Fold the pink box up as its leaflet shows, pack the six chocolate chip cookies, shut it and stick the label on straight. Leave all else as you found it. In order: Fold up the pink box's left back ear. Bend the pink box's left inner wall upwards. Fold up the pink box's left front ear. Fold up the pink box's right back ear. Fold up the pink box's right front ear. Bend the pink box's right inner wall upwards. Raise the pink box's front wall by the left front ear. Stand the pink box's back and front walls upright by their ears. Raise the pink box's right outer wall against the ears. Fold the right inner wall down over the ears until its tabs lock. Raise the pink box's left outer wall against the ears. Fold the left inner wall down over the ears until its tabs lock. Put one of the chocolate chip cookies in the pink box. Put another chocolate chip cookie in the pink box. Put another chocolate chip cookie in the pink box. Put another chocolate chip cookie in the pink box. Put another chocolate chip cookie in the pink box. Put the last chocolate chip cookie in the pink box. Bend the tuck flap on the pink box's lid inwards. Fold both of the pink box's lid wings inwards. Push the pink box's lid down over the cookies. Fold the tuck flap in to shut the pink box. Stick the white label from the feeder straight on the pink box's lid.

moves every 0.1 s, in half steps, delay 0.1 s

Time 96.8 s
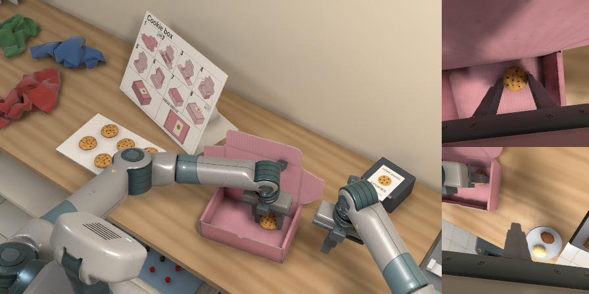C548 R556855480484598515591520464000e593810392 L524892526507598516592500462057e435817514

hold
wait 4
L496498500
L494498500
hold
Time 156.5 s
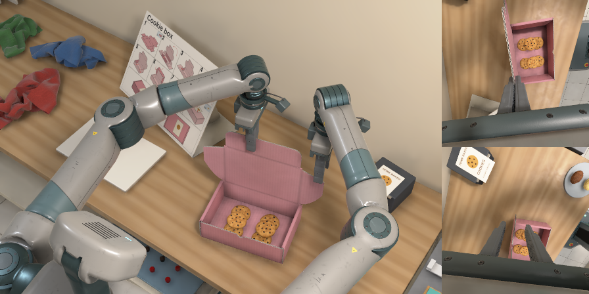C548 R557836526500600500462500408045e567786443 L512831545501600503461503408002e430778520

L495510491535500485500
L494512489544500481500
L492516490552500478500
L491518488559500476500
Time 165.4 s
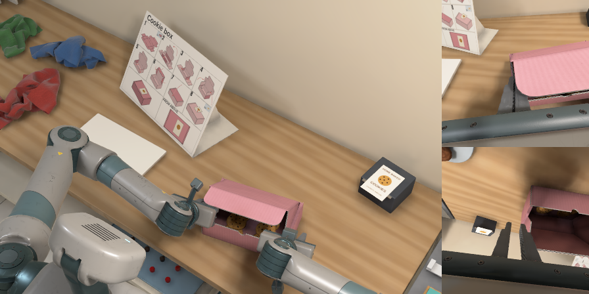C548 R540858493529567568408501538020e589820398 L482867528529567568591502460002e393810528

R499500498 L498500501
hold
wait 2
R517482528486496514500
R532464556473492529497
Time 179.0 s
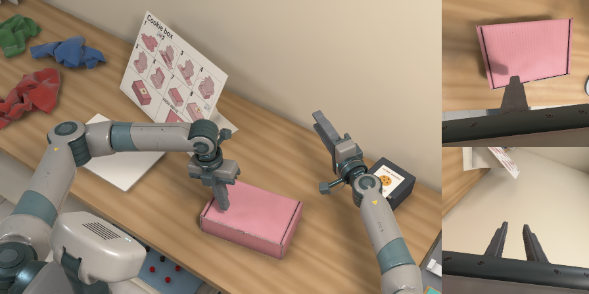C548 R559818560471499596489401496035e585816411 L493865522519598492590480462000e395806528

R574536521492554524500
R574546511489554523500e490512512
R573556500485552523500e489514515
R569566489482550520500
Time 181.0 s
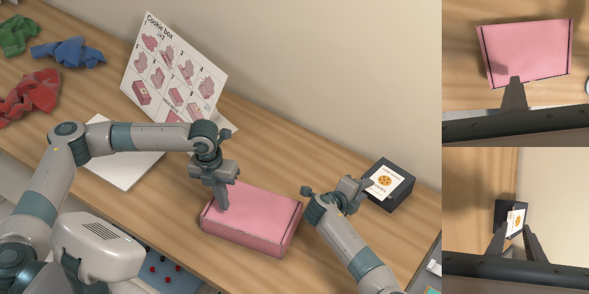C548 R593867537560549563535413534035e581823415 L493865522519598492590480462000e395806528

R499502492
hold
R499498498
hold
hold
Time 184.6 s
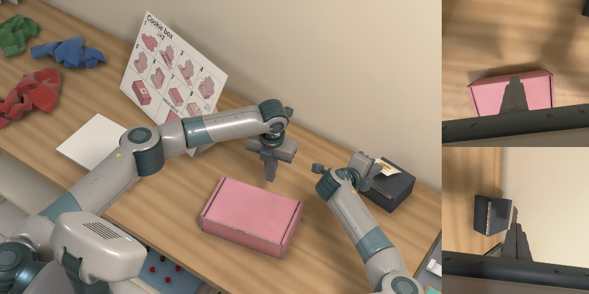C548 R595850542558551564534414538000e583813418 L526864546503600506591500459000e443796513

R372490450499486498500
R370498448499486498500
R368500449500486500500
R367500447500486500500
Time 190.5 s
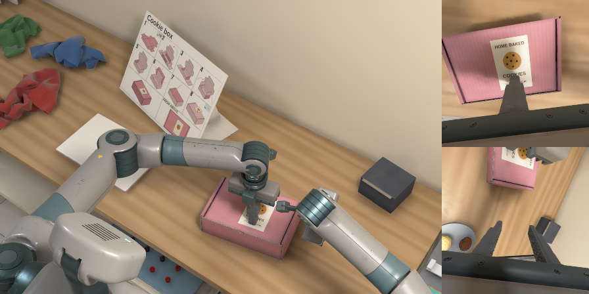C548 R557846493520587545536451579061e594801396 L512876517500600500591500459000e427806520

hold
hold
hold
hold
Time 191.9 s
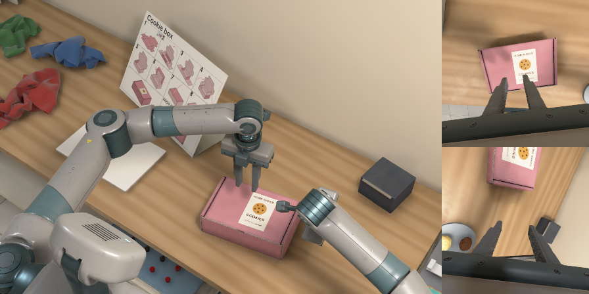C548 R557846493520587545536451579061e594801396 L507846532500600500591500459048e422787524

L468420568500500500512
L476448545
L487474522
hold
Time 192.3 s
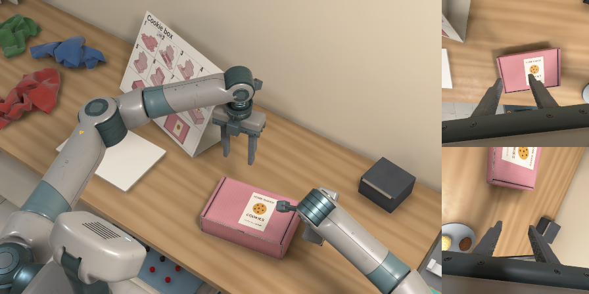C548 R557846493520587545536451579061e594801396 L502834542500600500591500459060e420781524

hold
hold
R497498499
hold
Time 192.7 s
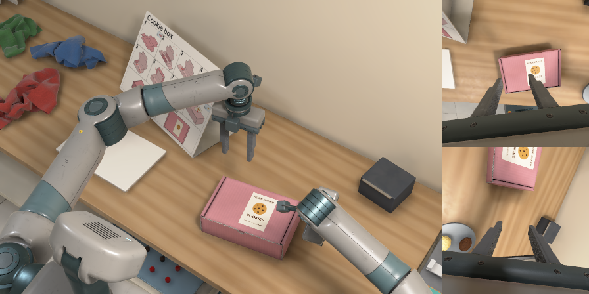C548 R557847493520587545536451579061e594801396 L502834543500600500591500459060e420781524

hold
hold
hold
hold
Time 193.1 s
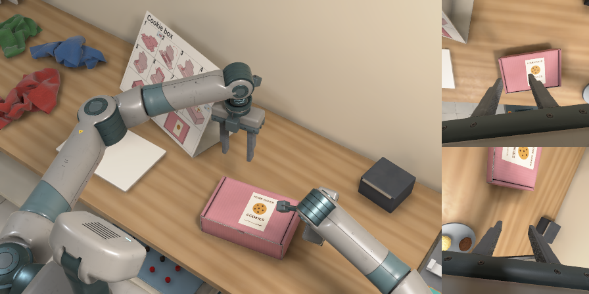C548 R557847493520587545536451579061e594801396 L502834543500600500591500459060e420781524

hold
hold
hold
hold
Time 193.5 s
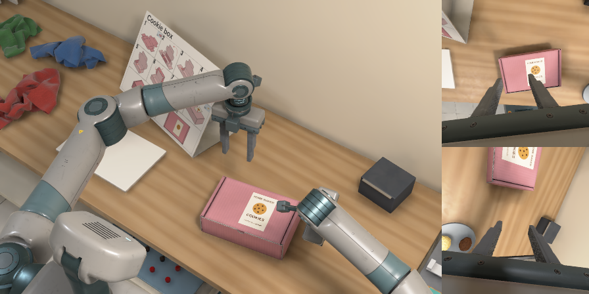C548 R557847493520587545536451579061e594801396 L502834543500600500591500459060e420781524

done
